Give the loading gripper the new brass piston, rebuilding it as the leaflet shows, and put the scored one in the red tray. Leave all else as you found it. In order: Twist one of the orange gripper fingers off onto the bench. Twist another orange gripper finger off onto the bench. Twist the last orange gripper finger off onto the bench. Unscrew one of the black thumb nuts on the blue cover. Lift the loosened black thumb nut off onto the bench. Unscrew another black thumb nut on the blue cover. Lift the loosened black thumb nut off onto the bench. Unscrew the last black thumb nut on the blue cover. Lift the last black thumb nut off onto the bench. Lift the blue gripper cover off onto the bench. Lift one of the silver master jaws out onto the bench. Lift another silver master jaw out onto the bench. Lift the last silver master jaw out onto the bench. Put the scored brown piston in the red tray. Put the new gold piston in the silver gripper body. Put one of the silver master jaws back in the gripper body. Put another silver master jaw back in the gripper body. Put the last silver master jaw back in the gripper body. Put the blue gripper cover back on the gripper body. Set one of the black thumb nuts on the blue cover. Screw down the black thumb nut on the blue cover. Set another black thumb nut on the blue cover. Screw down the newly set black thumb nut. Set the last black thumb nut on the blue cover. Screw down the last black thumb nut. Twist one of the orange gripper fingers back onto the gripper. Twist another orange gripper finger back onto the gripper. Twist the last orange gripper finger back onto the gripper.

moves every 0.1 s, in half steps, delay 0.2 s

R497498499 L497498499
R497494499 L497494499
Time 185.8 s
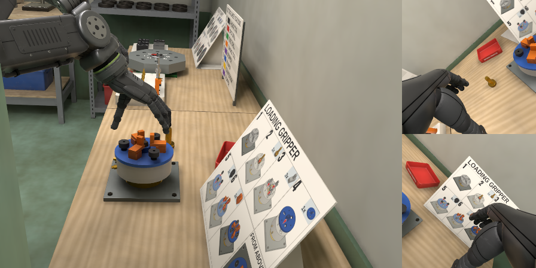C525 R473582428500600500599500514081t513490603i518589604m503590605r489590602l476588586e408539361 L435582529500600500401500486081t513510603i518411604m503410605r489410602l476412586e353533574

R497482499e501484502 L497482499e502484499
R497466499e501468502 L497466499e502466499
R497450499e501452502 L497450499e502452499
R497440499e501448502 L497440499e501446497
R497440499e501448502 L497440499e502446499
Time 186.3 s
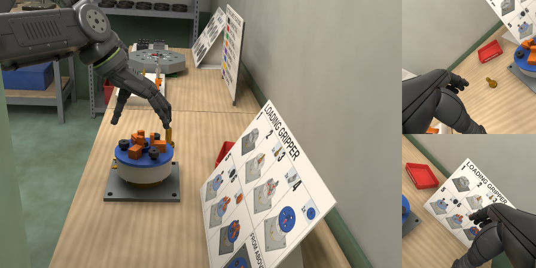C525 R473577428500600500599500514081t513490603i518589604m503590605r489590602l476588586e407534361 L435577529500600500401500486081t513510603i518411604m503410605r489410602l476412586e353529573

R498442501e501448502 L498442501e502446499
R498444501e501448502 L498444501e502446499
R499448498e501448502 L497448499e502448499
R497448499e501450502 L497448499e502448499
R497452499e503450501 L497452499e504450500
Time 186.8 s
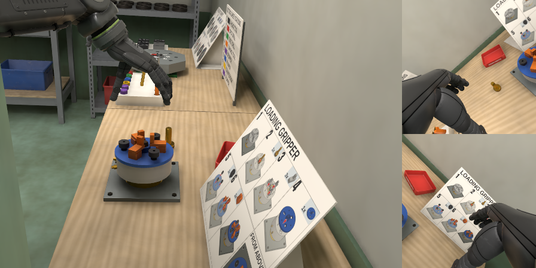C525 R473565428500600500599500514081t513490603i518589604m503590605r489590602l476588586e407523361 L435565529500600500401500486081t513510603i518411604m503410605r489410602l476412586e352517573

R497450499e503450501 L497450499e504448500
R497456499e503450501 L497456499e504448500
R497466499e503460501 L497466499e504458500
hold
hold
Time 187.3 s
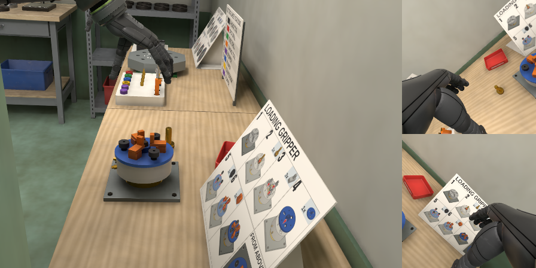C525 R473555428500600500599500514081t513490603i518589604m503590605r489590602l476588586e408512361 L435555529500600500401500486081t513510603i518411604m503410605r489410602l476412586e353506573

hold
hold
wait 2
B506504496
B518511489
B529517482
